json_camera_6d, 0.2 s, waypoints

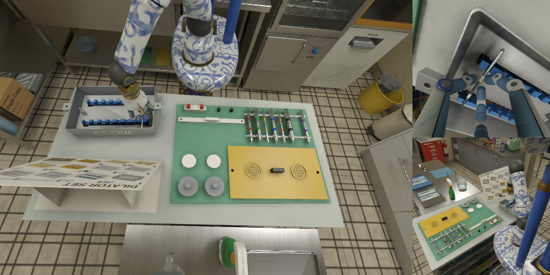R -277 -105 789, -9 35 93, -99 3 -11, 17, tips 0 -17 146, 13 8 146, -14 8 146. Base. Camera 732, 8 -41 -91
{"arm": {"position": [-0.277, -0.105, 0.789], "rotation": [0.066, 0.937, -0.343, -0.994, 0.032, -0.106], "gripper": 0.017, "thumb": [0.000, -0.017, 0.146], "index": [0.013, 0.008, 0.146], "middle": [-0.014, 0.008, 0.146]}, "base": [0.000, 0.000, 0.000]}

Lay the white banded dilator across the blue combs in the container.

{"arm": {"position": [-0.277, -0.105, 0.789], "rotation": [0.066, 0.937, -0.343, -0.994, 0.032, -0.106], "gripper": 0.018, "thumb": [0.000, -0.017, 0.146], "index": [0.016, 0.009, 0.147], "middle": [-0.014, 0.009, 0.147]}, "base": [0.000, 0.000, 0.000]}
